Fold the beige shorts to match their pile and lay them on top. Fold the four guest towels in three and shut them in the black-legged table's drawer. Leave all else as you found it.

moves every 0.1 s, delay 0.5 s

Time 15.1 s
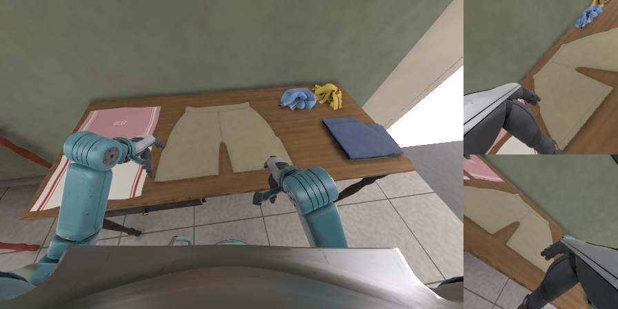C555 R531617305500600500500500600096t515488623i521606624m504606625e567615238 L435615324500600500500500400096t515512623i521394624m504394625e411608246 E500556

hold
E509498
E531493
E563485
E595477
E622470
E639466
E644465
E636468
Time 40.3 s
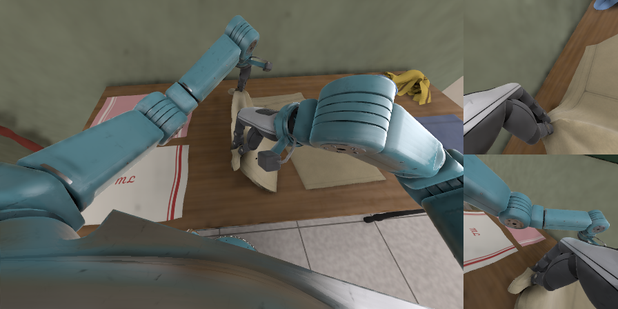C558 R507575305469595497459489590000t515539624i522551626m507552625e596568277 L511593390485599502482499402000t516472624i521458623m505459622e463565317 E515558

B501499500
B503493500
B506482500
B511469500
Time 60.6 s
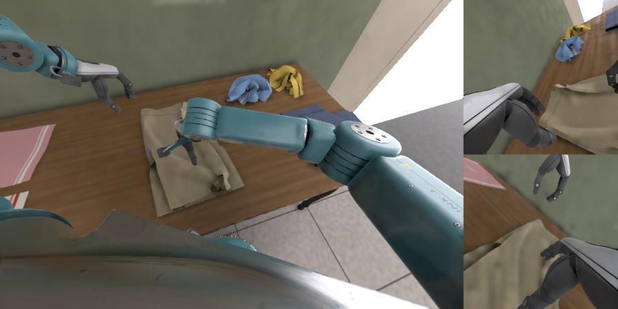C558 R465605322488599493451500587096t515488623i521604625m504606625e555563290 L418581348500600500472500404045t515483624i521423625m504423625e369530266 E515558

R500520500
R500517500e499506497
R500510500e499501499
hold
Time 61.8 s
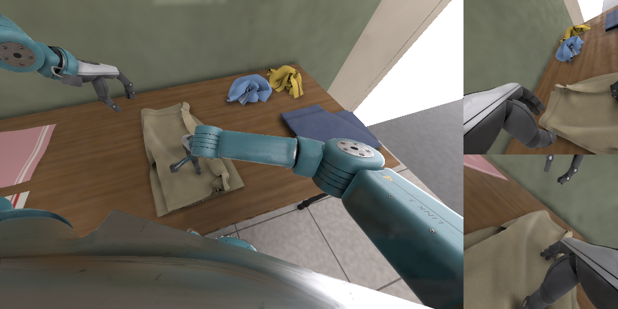C558 R466621322488599493451500587096t515488623i521604625m504607625e556570288 L418581348500600500472500404045t515483624i521423625m504423625e369530266 E515558

R516501504
R516501504
R516500503
R516500503
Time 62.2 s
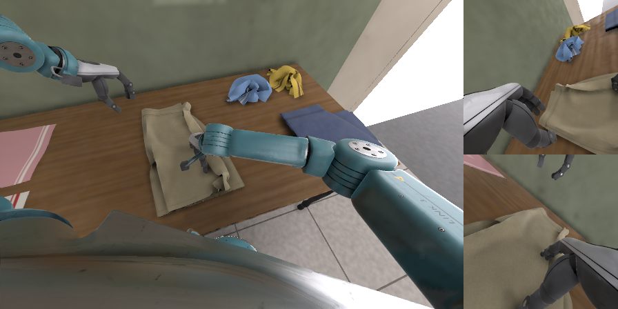C558 R472621324488599493452500588096t515488623i521604625m504607625e562570287 L418581348500600500472500404045t515483624i521423625m504423625e369530266 E515558

R516501503
R516501503
R516501504m499499500e514496500
R516501504e514495500
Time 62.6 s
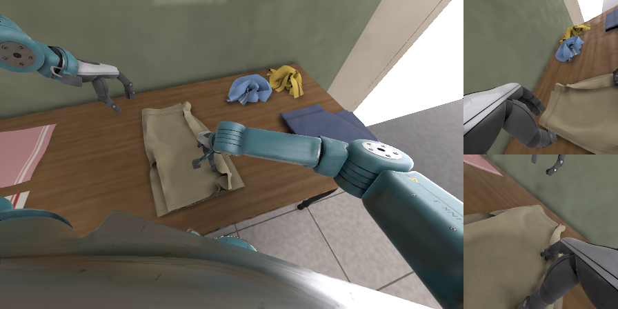C558 R479621325488599493452500588096t515488623i521604625m505607626e568570287 L418581348500600500472500404045t515483624i521423625m504423625e369530266 E515558

R516501503
R517500503
R516500503
R516500504500500500500
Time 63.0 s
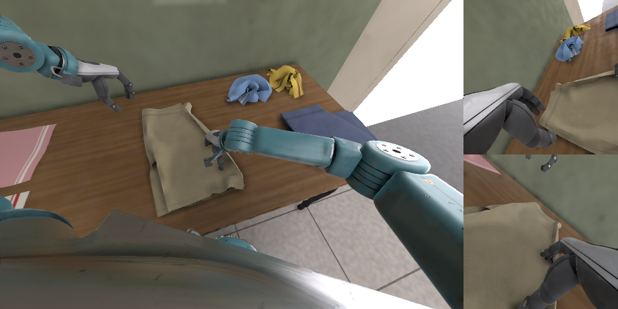C558 R486621327488599493452500588096t515488623i521604625m505607626e574569286 L418581348500600500472500404045t515483624i521423625m504423625e369530266 E515558

R515500504
R515500503
R516500503
R516500503
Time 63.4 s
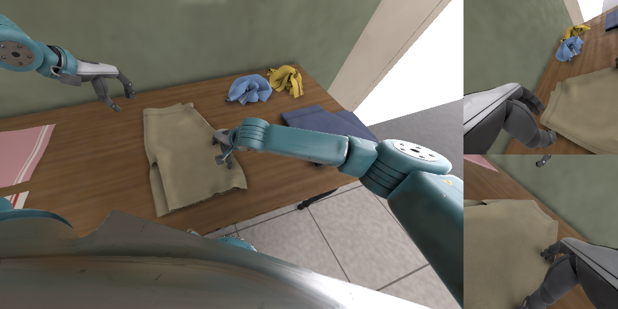C558 R493621328488599493452500588096t515488623i521604625m504606626e579568285 L418581348500600500472500404045t515483624i521423625m504423625e369530266 E515558

R516500504m500500499
R515500503
R516500503m500501500
R515501503
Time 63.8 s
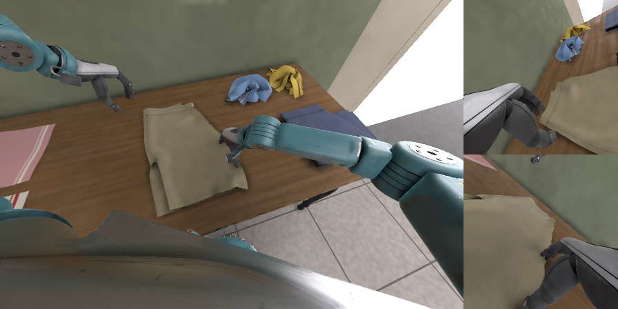C558 R499621330488599494452500588096t515488623i521604625m504606626e585567284 L418581348500600500472500404045t515483624i521423625m504423625e369530266 E515558

R509501502
R503500501
hold
hold
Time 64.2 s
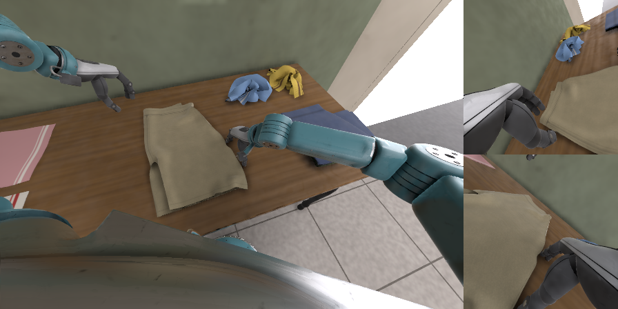C558 R506621331488599493452500588096t515488623i521604625m504606625e590567282 L418581348500600500472500404045t515483624i521423625m504423625e369530266 E515558

hold
hold
hold
hold
hold
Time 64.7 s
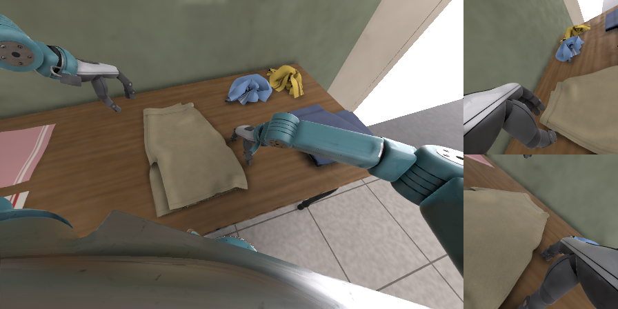C558 R508621332488599493452500588096t515488623i521604625m504607625e591566281 L418581348500600500472500404045t515483624i521423625m504423625e369530266 E515558

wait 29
R499490498e502492502 L501506504500495500500t500505500i500495500m500495500
R498479496 L502511509500490500500t500511500i500490500m500489500
R498474496 L503514511500488500500t500516500i500485500m500485500
R496476495 L503514510501488501500t500518500i500483500m500483500
R486482491501499499500 L503516510501489501500t500518499i500483499m500482500
R475489485502498497500 L504517511500490500500t500514498i500487498m500486499
R469494483502498496500 L504518511500490500500
R468494482502498497500 L503518511501490500500t500503499
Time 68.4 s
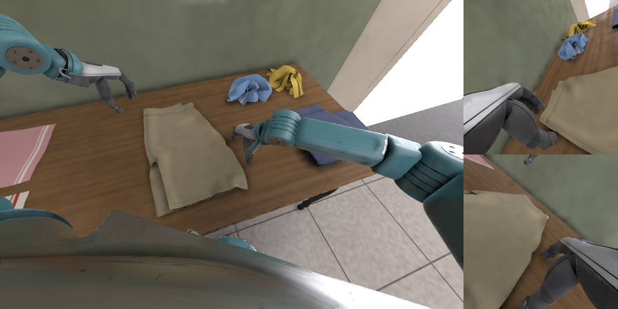C558 R508616331488599494452500588096t515488623i521604625m504607625e592563282 L418584351500600500481500402059t515490625i521416626m504416626e370534269 E515558

R469494482502497497500e474496511 L504518511501491500500i500499500m500499500
R469494482502497497500e473495510 L504518511500491500500
R469494483502498497500e471496509 L504518511500491501500
R469494482502498497500 L504517511501491501500
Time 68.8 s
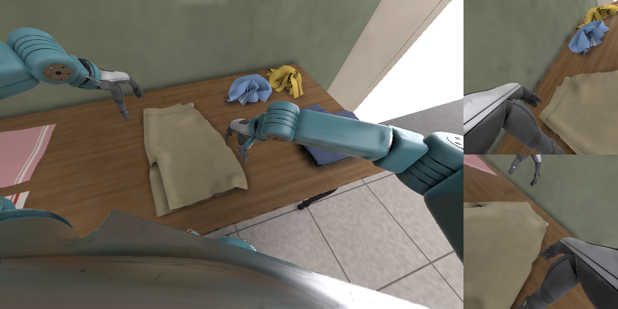C558 R501609326490599495451499587096t515488623i521604625m504607625e586561285 L420591355500600500496500400096t515511623i521396624m504396625e372540276 E515558

R469494482503497497500 L504517511501490500500
R469496483503497497500 L503517510501491500500
R474504486 L502517507500494500500
R479512489e478513497 L501517503
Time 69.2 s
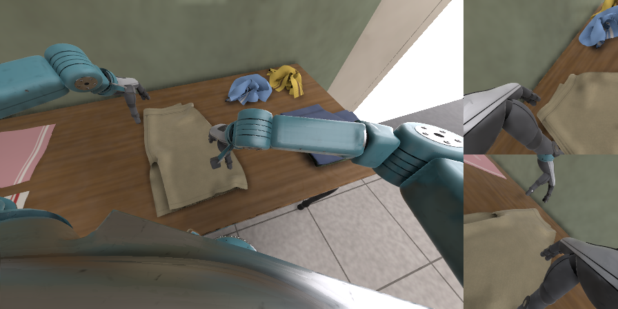C558 R488607318495600498448499585096t515488623i521604625m504607625e575560290 L421598360500600500510500401096t515512623i521394624m504394625e375547282 E515558

R481517490e481522493 L500517500
R481518490e481527490 L500516499
R481518490e481527488 L500515500
R482517491e481526487 L500516500
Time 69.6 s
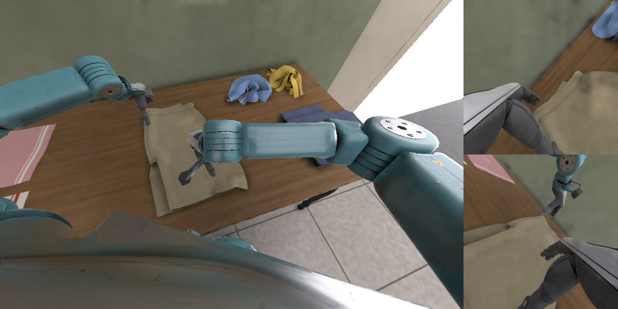C558 R475605311499600502445498583096t515488623i521604625m504607625e562559291 L423606364500600501523501403096t515512623i521394624m504394625e378554286 E515558

R481517491e481524486 L500516500
R482516491e482522486 L500515500
R489511494e489514490 L500509500
L500503500
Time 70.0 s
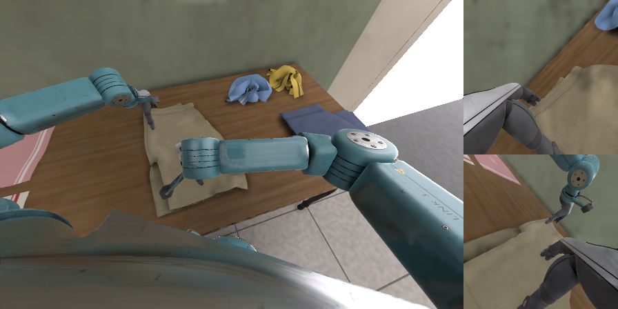C558 R467612307499600501445499583096t515488623i521604625m504607625e554570287 L423613365500600501524501403096t515512623i521394624m504394625e379556286 E515558

hold
hold
hold
R500501500 L500502500
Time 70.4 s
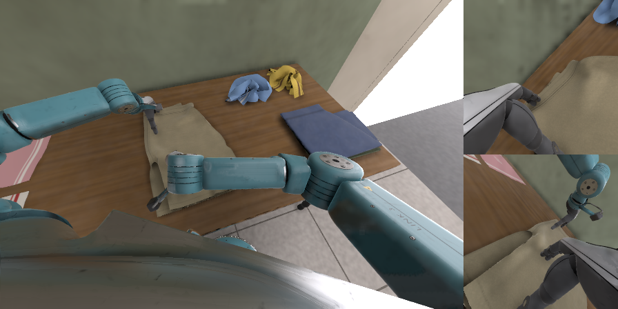C558 R460619303499600501445499583096t515488623i521604625m504607625e547578282 L423619365500600501524501403096t515512623i521394624m504394625e380558286 E515558

R500503500 L500503500
R500505501 L500505500
R500504501e499507495 L500505500501501500500
R500504500e499510493 L500505500
R500504500499500500500e499509493 L500504500
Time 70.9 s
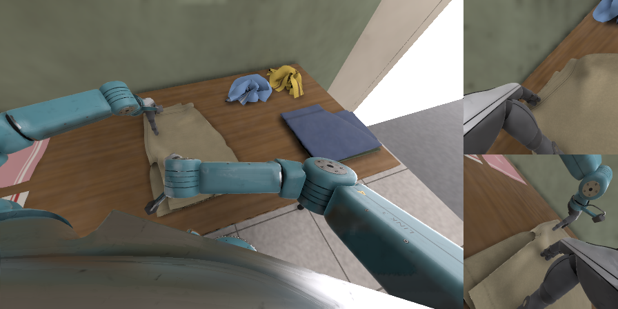C558 R459619303499600502445498583096t515488623i521604625m504607625e547578282 L423619365500600501524501403096t515512623i521394624m504394625e380558286 E515558

Re499505496
R500501500
hold
hold
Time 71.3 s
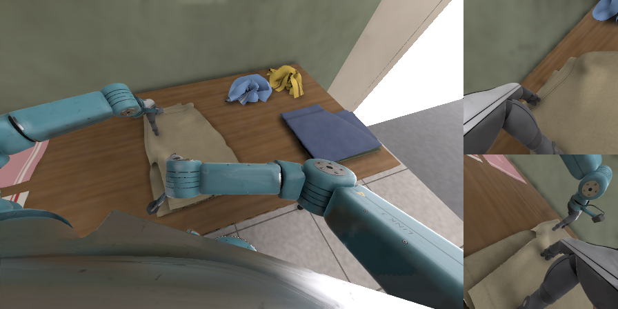C558 R459621303499600501445498583096t515488623i521604625m504607625e547581280 L423621365500600502523502403096t515512623i521394624m504394625e380559286 E515558

Rm501499500 Lm501499501
hold
hold
hold
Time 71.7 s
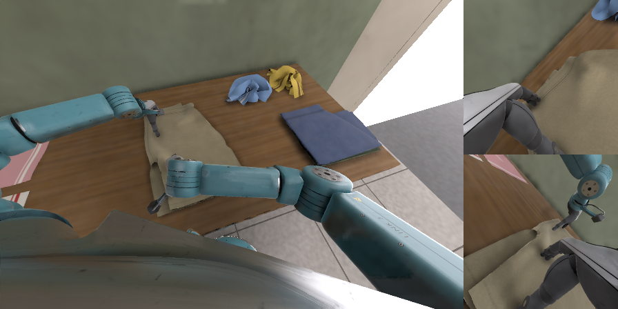C558 R459622303499600501445499583096t515488623i521604625m504607625e547582279 L423622365500600502523502403096t515512623i521394624m504393626e380559286 E515558

hold
hold
hold
Lm500500499
Rm500499500
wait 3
Rt501501499
Rm500499500
hold
Rt500501500 Lm500501501
Rt500500501 Lt501500500
hold
hold
Rt499499500
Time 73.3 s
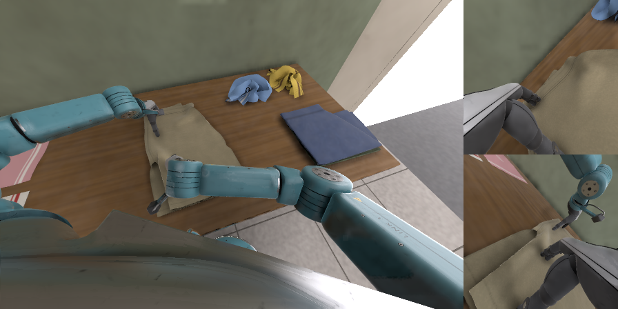C558 R459622303499600501445499583096t516489622i521604625m504606625e547582279 L423622365500600502523502403096t515512623i521394624m504393625e380559286 E515558

Lm501500500
hold
hold
Lt499500500
